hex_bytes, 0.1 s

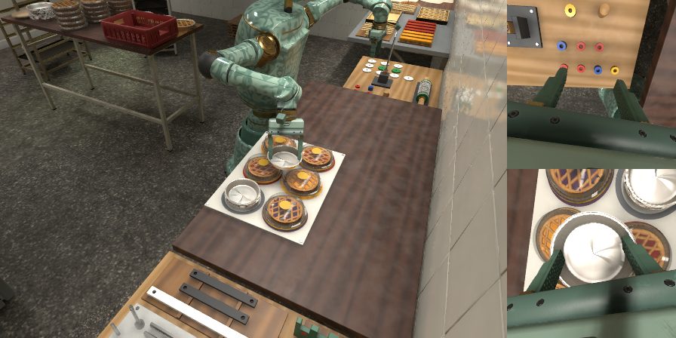R 108 676 839, 0 90 -43, -100 2 6, 83. L 635 651 1658, 7 100 -5, -61 0 -79, 68. Base. Camera 790, 0 66 75, 100 0 0

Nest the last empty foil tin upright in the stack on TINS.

88889383F7C27FC891360800800800800800800623800800800
